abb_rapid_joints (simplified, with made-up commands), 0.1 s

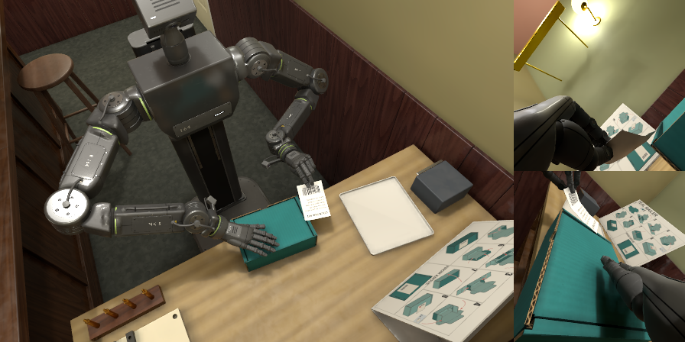R joints 87 44 -112 115 45 -30 44, 476 -48 900, 10 11 -99, 60 78 15, 24, tips 47 87 62, 22 120 82, 4 129 85, -15 121 82, -34 103 71. L joints -5 52 -45 135 -73 -62 90, 429 192 962, 89 9 -45, -45 8 -89, 0, tips 13 -30 104, 19 -38 104, 5 -41 104, -8 -33 49, -18 -33 45. Torso joints 729. Base. Camera 887 -135 1818, -55 20 -81, 47 88 -10
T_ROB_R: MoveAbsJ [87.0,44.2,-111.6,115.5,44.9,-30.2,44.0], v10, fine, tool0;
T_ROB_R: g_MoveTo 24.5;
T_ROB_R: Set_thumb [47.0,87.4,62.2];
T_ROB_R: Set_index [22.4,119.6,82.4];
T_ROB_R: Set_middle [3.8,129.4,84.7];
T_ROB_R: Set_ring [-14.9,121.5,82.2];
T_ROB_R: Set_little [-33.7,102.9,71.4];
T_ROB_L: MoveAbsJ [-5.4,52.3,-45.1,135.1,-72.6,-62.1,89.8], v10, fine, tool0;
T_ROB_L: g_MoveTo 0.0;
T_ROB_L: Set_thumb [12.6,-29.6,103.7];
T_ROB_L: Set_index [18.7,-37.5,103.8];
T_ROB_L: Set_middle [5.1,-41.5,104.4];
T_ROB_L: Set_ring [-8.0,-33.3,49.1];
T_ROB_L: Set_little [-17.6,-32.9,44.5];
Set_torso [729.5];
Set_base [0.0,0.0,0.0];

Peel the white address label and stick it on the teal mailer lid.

T_ROB_R: MoveAbsJ [88.4,43.1,-112.9,114.5,48.4,-31.4,43.1], v60, fine, tool0;
T_ROB_R: g_MoveTo 9.5;
T_ROB_R: Set_thumb [47.1,87.7,62.3];
T_ROB_R: Set_index [22.4,120.5,82.4];
T_ROB_R: Set_middle [-1.2,112.0,99.8];
T_ROB_R: Set_ring [-15.0,119.5,84.2];
T_ROB_R: Set_little [-33.7,102.9,71.3];
T_ROB_L: MoveAbsJ [-5.2,52.1,-45.0,135.0,-72.6,-62.0,89.9], v10, fine, tool0;
T_ROB_L: Set_thumb [13.7,-36.4,101.4];
T_ROB_L: Set_index [18.4,-36.5,103.2];
T_ROB_L: Set_middle [5.1,-38.5,103.4];
T_ROB_L: Set_ring [-8.3,-34.3,48.0];
T_ROB_L: Set_little [-17.1,-32.9,44.2];
